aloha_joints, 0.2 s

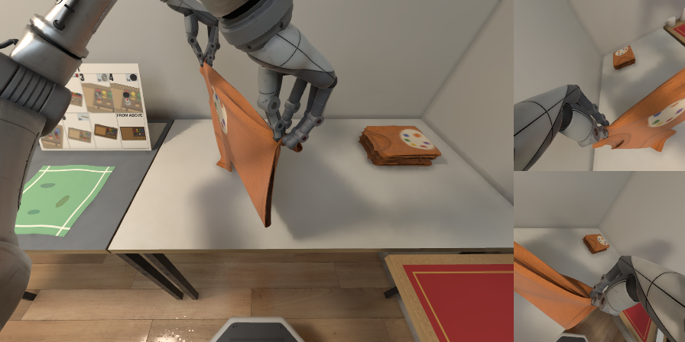R joints 139 43 -95 110 -60 101 -34, 388 -38 322, -3 6 -100, 46 -89 -7, 0, tips 18 45 134, 26 55 136, 3 51 134, -11 49 131. L joints 85 45 -38 79 93 -91 -9, 723 137 320, -2 4 -100, -46 89 5, 0, tips 17 -40 135, 26 -54 136, 2 -53 135, -11 -50 131. Torso joints 581. Base. Head 0 46. Camera 136 1 500, 69 0 -72, 0 -100 0
[1.487, 0.782, -0.659, 1.383, 1.626, -1.590, -0.160, 0.00, 0.017, -0.040, 0.135, 0.026, -0.054, 0.136, 0.002, -0.053, 0.135, -0.011, -0.050, 0.131, 2.424, 0.759, -1.663, 1.925, -1.046, 1.771, -0.598, 0.00, 0.018, 0.045, 0.134, 0.026, 0.055, 0.136, 0.003, 0.051, 0.134, -0.011, 0.049, 0.131, 0.581, 0.000, 0.000, 0.000, 0.001, 0.805]

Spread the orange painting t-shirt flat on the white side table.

[1.468, 0.865, -0.655, 1.530, 1.605, -1.608, 0.053, 0.00, 0.023, -0.085, 0.109, 0.018, -0.027, 0.122, 0.006, -0.041, 0.128, -0.011, -0.052, 0.132, 2.404, 0.878, -1.620, 1.988, -1.118, 1.769, -0.772, 0.00, 0.024, 0.086, 0.110, 0.018, 0.028, 0.121, 0.006, 0.041, 0.128, -0.011, 0.052, 0.132, 0.581, 0.000, 0.000, 0.000, 0.001, 0.805]
